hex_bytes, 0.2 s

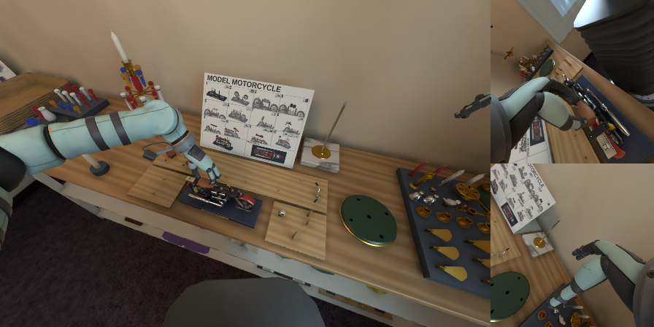R 444 214 253, 0 100 0, -3 0 100, 81, tips 13 -10 103, 18 89 104, 3 90 105. L -120 444 298, -6 100 -1, -93 -6 35, 34, tips 13 -15 104, 20 -62 105, 5 -62 105. Base. Head -2 44. Camera 1363, 0 78 62, 100 0 0

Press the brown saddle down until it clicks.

800800800800800800000800800800800800800800800800800800800800800800AEE8017E38008008288007FF827800800800800800800
